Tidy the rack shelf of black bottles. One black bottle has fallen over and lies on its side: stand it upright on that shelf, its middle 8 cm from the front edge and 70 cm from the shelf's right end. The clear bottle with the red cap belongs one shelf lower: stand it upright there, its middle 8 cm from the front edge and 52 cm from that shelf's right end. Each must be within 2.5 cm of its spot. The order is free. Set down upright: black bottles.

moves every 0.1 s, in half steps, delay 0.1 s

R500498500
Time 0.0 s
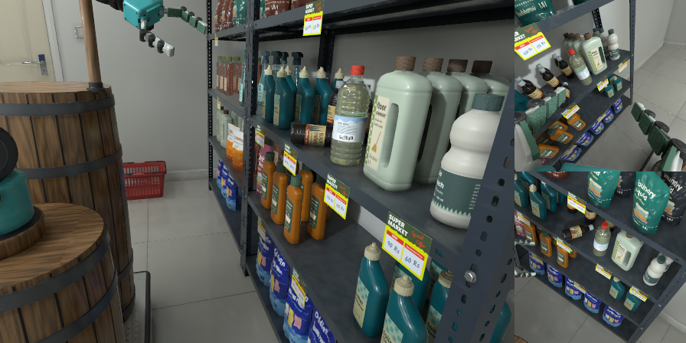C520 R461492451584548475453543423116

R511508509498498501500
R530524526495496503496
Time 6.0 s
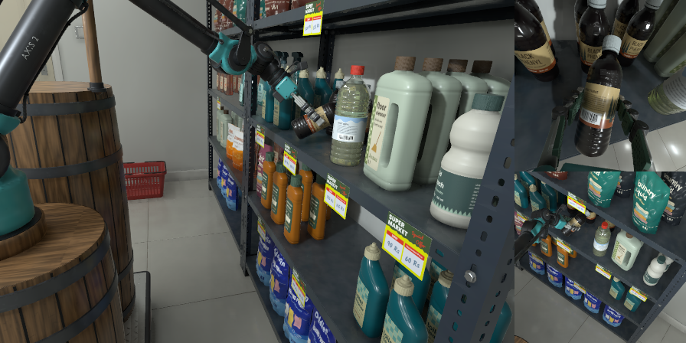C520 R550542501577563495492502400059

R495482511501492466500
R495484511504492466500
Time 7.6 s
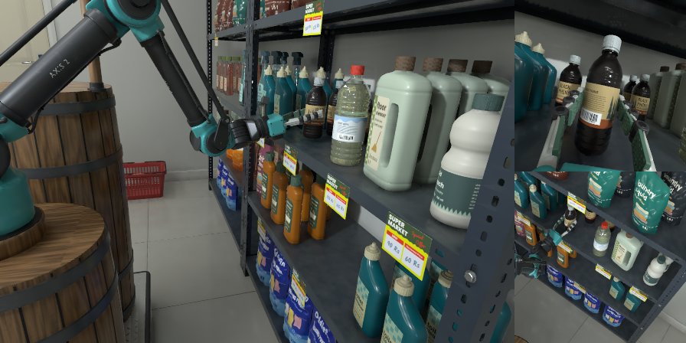C520 R547541509593471522523500403060

R500494500499500498500
hold
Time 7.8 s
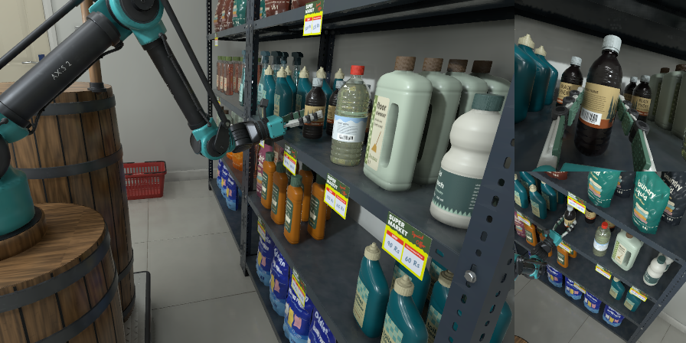C520 R547541509592469523524501403060

hold
hold
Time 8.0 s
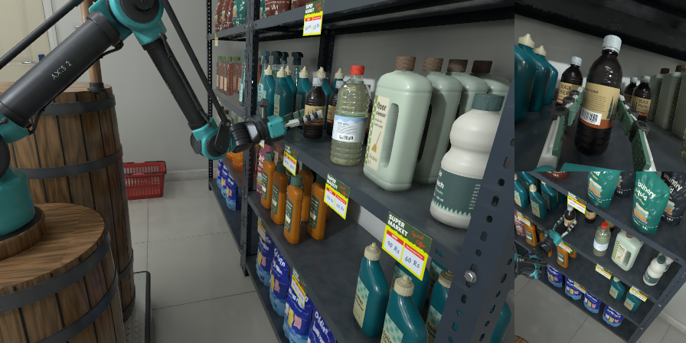C520 R547541509592469523524500403060

R499500498
R499504498
R498506501
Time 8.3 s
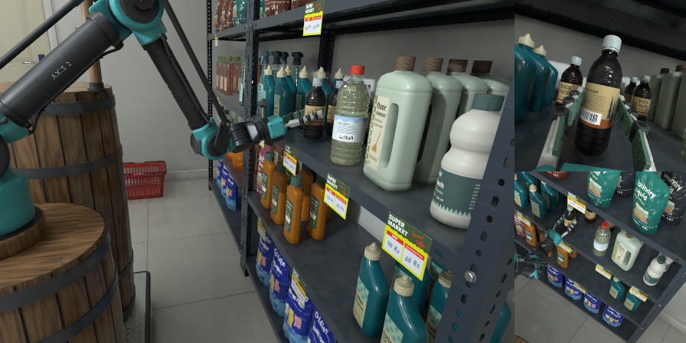C520 R547541509592469523524500403060

R498506501
R498506501
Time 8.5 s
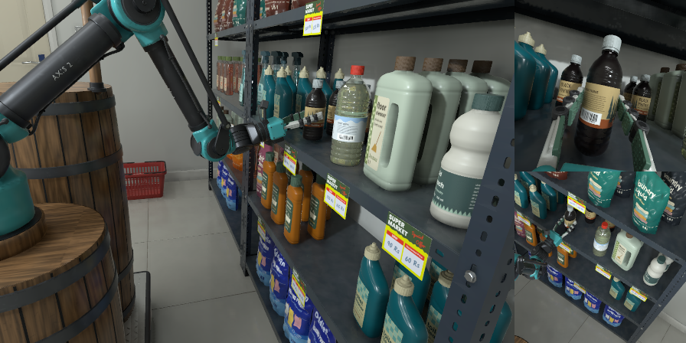C520 R547542509592469523524500403060

R499506498
R499506498
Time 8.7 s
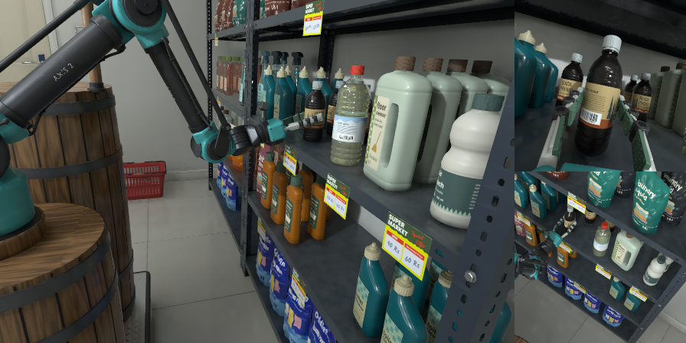C520 R547544509592469523524500403060

R498496501
hold
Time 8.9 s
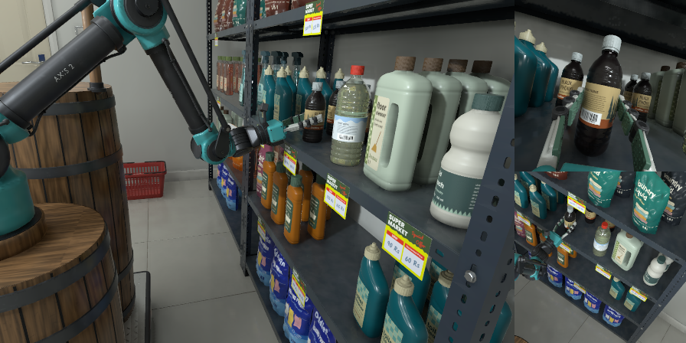C520 R547544509592469523524500403060

hold
hold
R499496498
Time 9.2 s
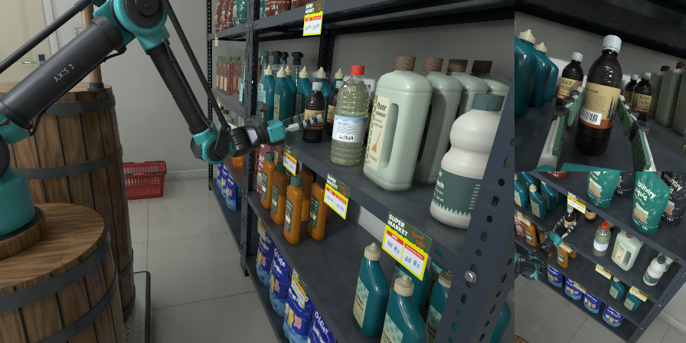C520 R547544509592469523524500403060

hold
R499496498500500500534
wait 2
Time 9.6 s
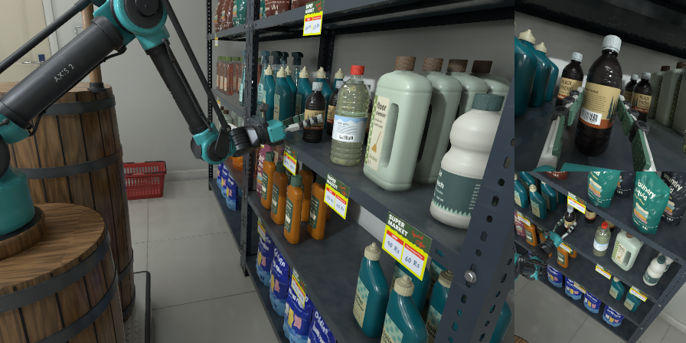C520 R548544509592469523524500403060

hold
hold
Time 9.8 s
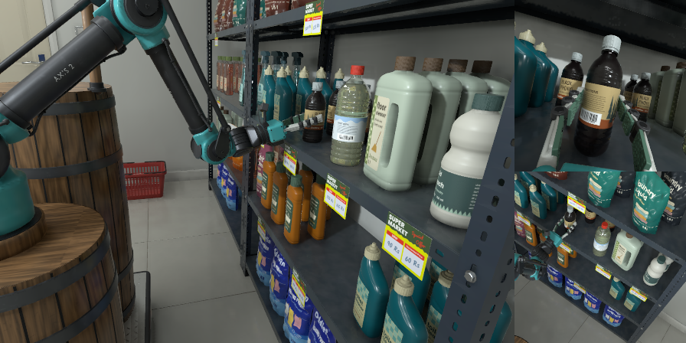C520 R548544509592469523524500403065

hold
hold
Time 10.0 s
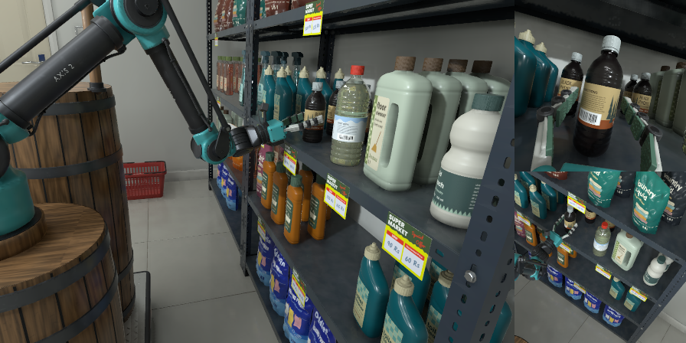C520 R548544509592469523524500403089

hold
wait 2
R471494493498500508500
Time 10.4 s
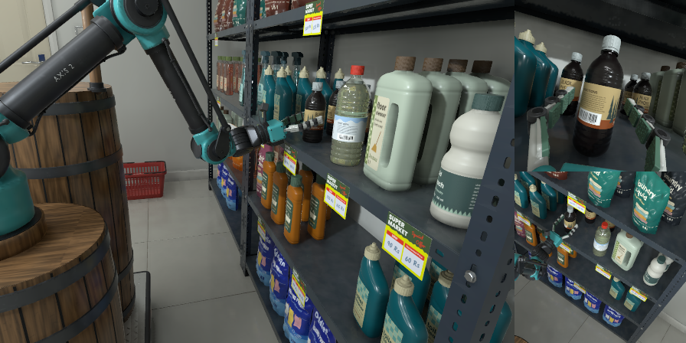C520 R548544509592469523524500403094

R442490486495500518504
R421486479493502526500
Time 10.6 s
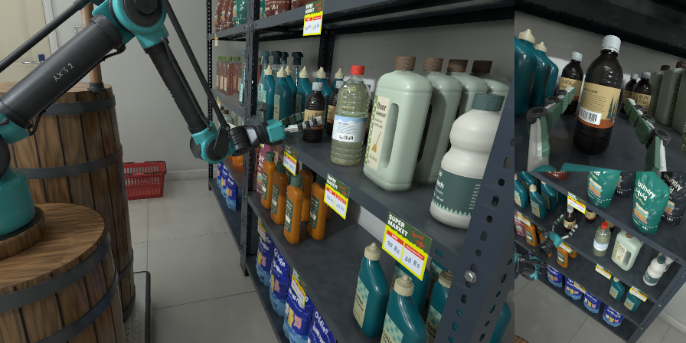C520 R546544508593472523524500403094

R419486473494504531505
R435482457496506534500
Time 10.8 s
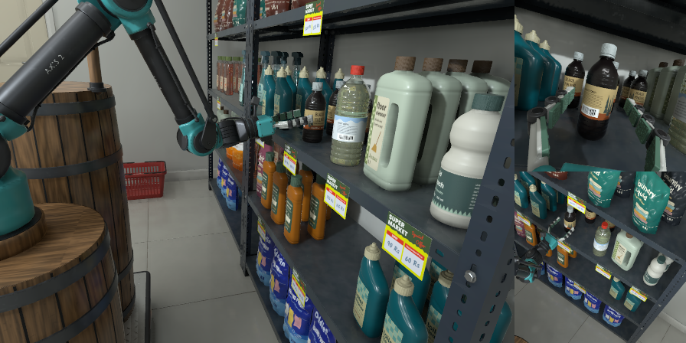C520 R537543506595481523524500403094

R459476446496510534505
R485474435498516533500
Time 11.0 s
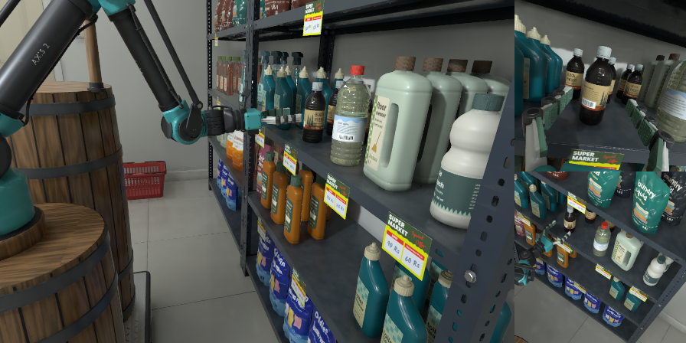C520 R530541502598494521521501402099

R505474429500518532500
R513474426500520532500
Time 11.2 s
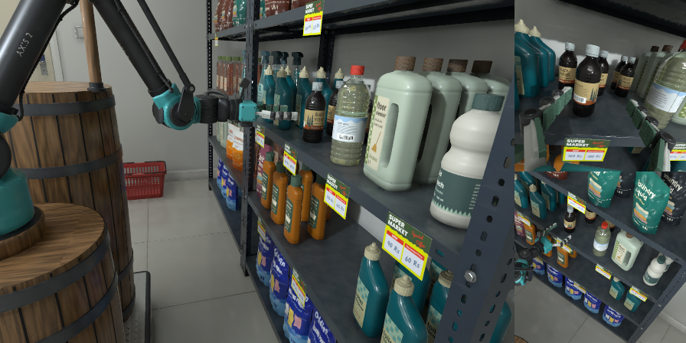C520 R528538495599506516515502401101

R513472426501520531503
R513472423500520529500
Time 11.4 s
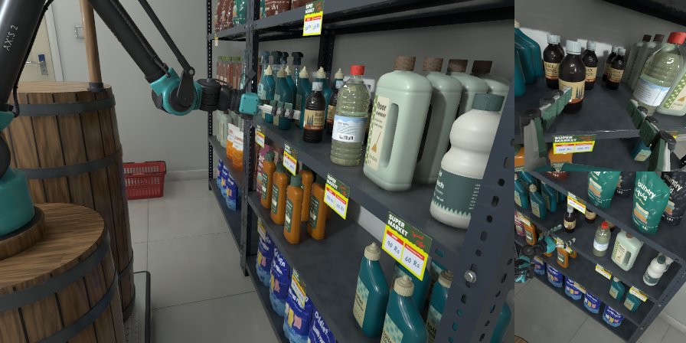C520 R529536486598518508508504400101

R513472423500520529500
R513472426500520529500
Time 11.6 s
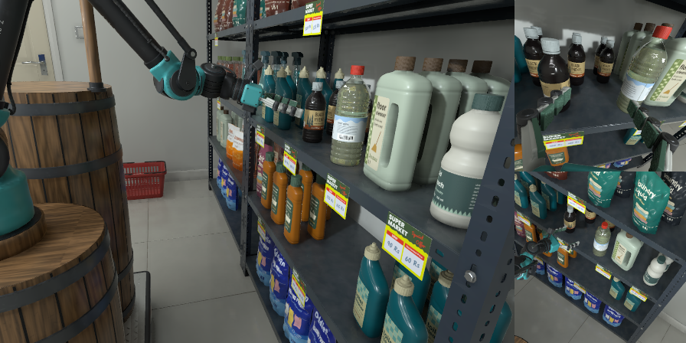C520 R531533478595530501500504400104

R513472431499520527500
R510476443500516522500
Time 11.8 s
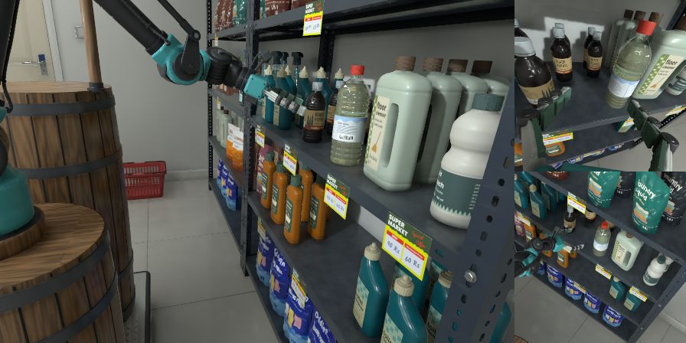C520 R533530470591541494492504400104

R505482458501512516503
R502488477
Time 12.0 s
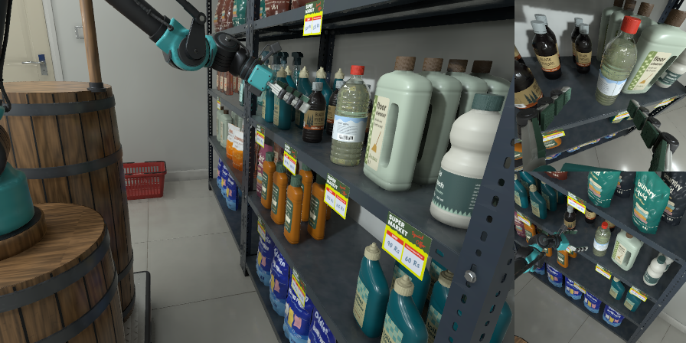C520 R534528463586549489485503401104

R500494493499502503500
hold
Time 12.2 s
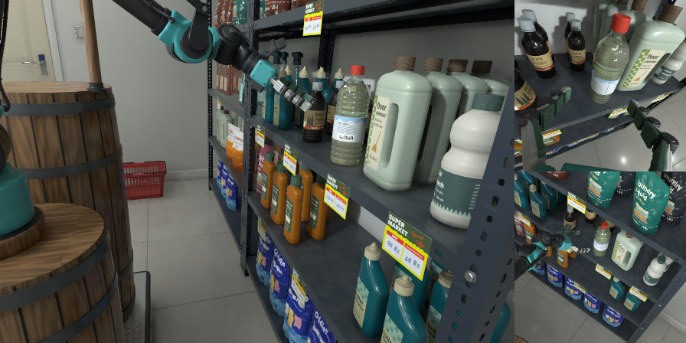C520 R535527460584552487483503402104

R498498501499500498503
hold
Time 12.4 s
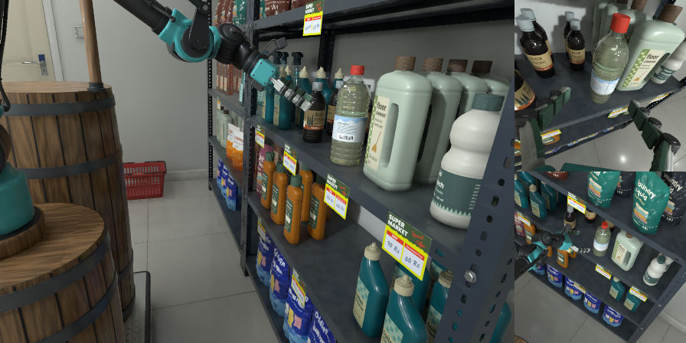C520 R535527460584553487483503402107

hold
R520504494501502504500
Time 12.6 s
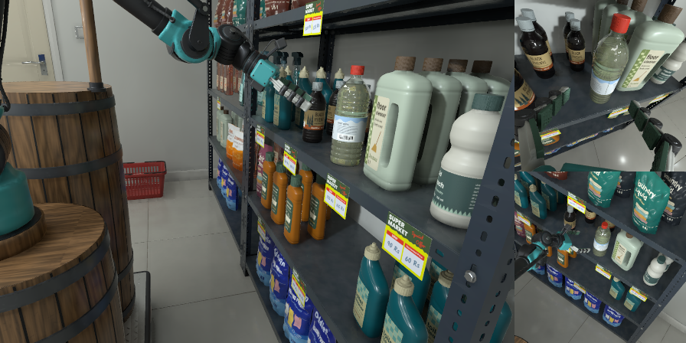C520 R535527460584552486483502402107

R543510488500504510500
R558514485501506512500
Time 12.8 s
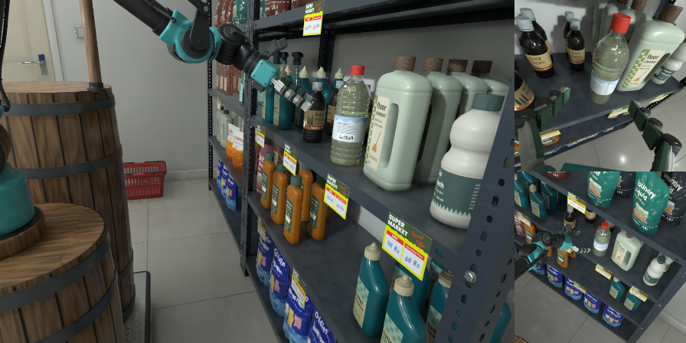C520 R537527459583553486482502402107

R562514485501506512500
R558512485500504510500
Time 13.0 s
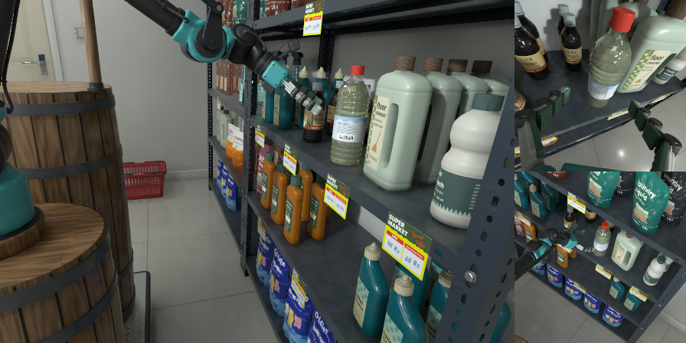C520 R543529458580557484480501402107

R552510487499502506500
R544508487
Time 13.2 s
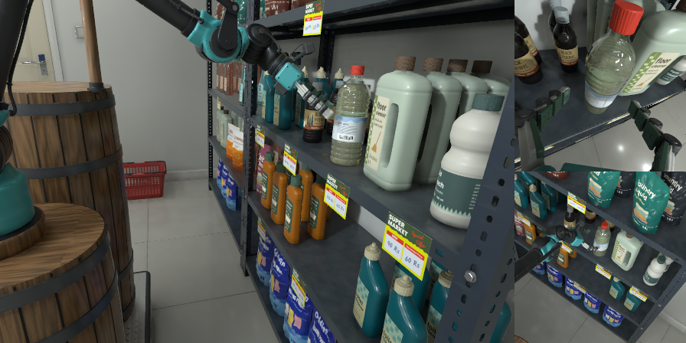C520 R550531456578561483478500402107

R541506489500500500500
R538506491
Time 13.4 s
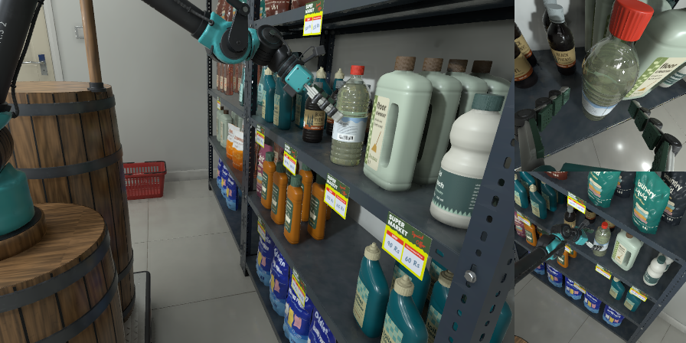C520 R556532455577561482478500403107

R533504492
R518500495
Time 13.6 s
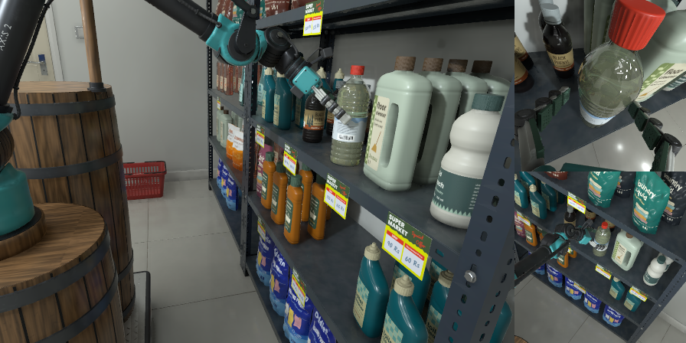C520 R560533454577562482478500402107

hold
hold
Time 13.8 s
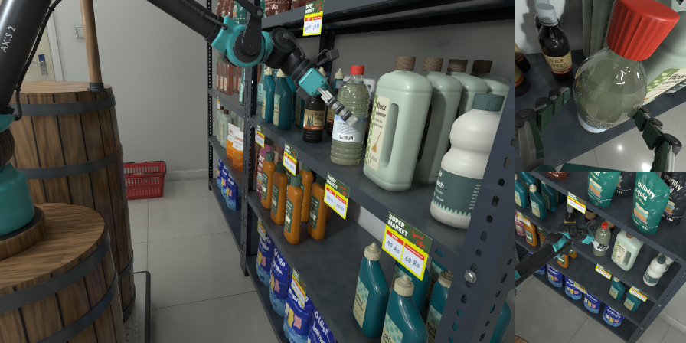C520 R563534453577562482478500402107

R498498501500500500460
R498498501500500500460
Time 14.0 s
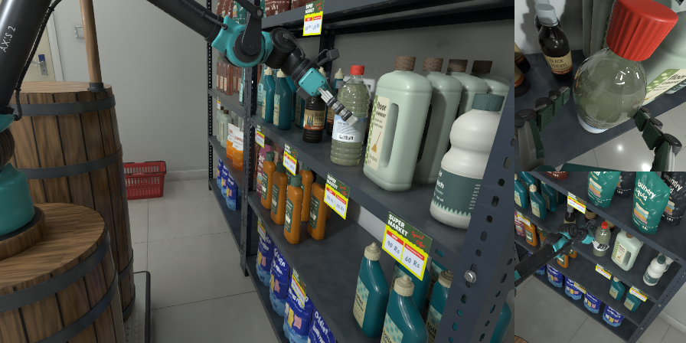C520 R563534453577561483478500402107

R497496499500500500460
hold
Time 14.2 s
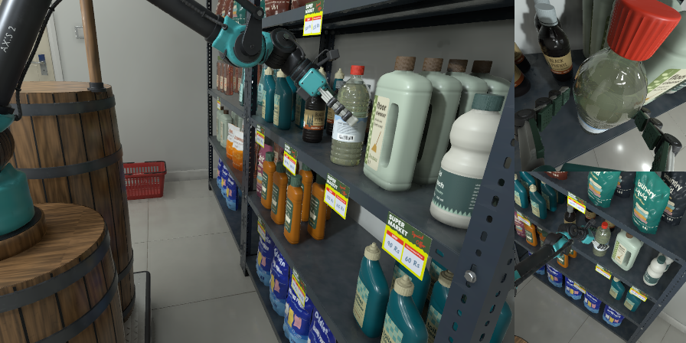C520 R563534453577562482478500402107

R498498501500500500460
R498498501500500500466
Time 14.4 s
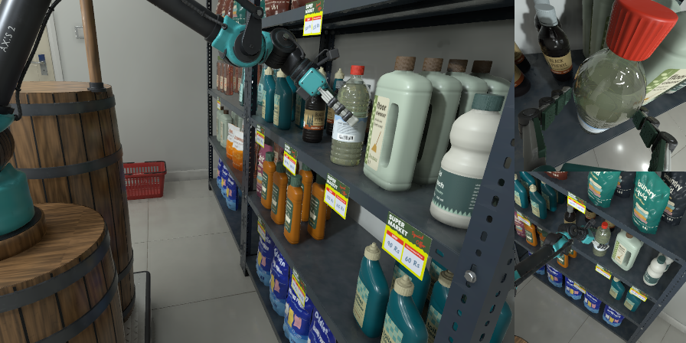C520 R563534453577562483478500402098

hold
hold
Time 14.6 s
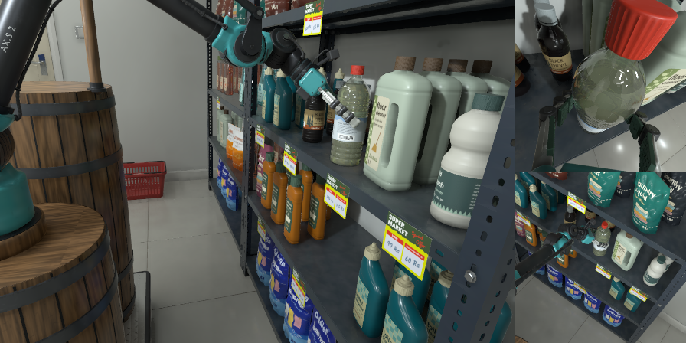C520 R563534453577562482478500402078

hold
hold
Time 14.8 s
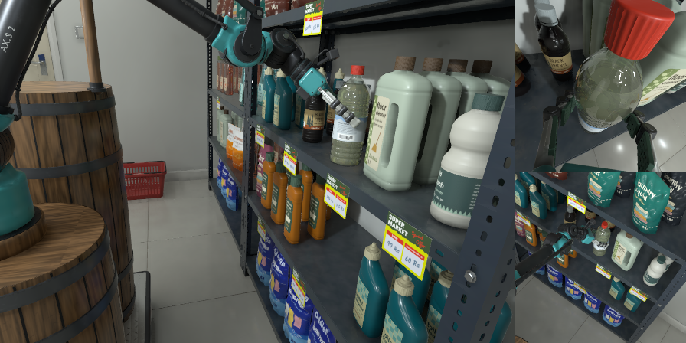C520 R563534453577562482478500402072

hold
R496490501
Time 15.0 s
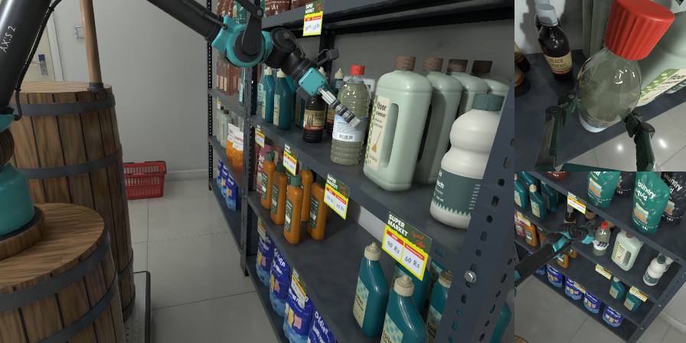C520 R563534453577562482478500403070

R494482502
R489476502500500500490
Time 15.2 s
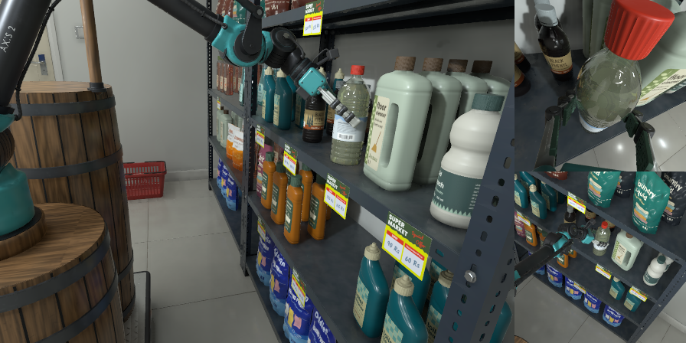C520 R563533453577562482478500403070

R488474501
R491476501
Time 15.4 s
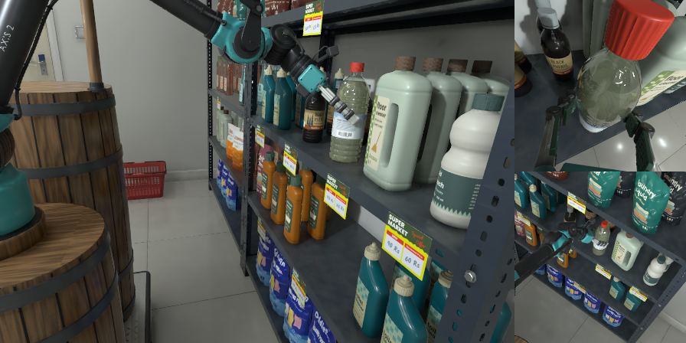C520 R562532453576562482478500403070

hold
hold
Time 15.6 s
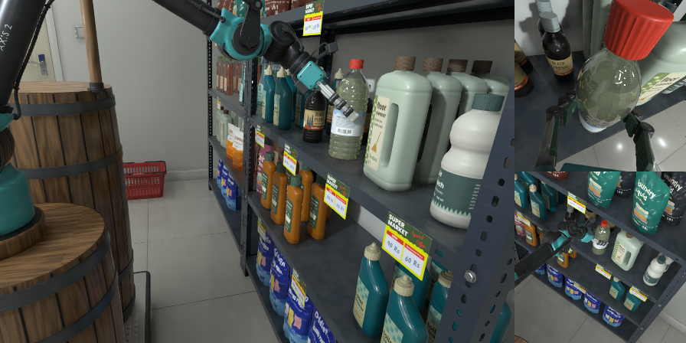C520 R561530453576562482478500403069

R496492501
hold
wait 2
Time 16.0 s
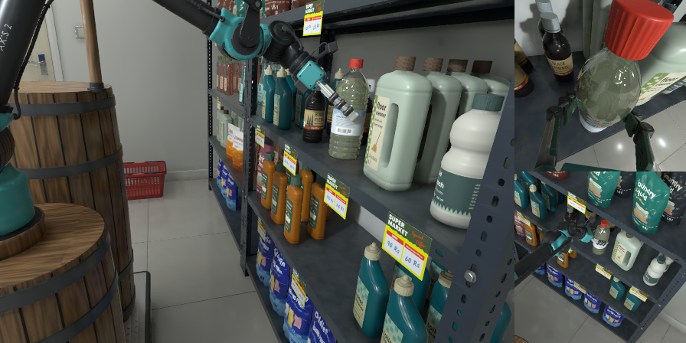C520 R561530453576562482478500403069

R469492497
R438490494
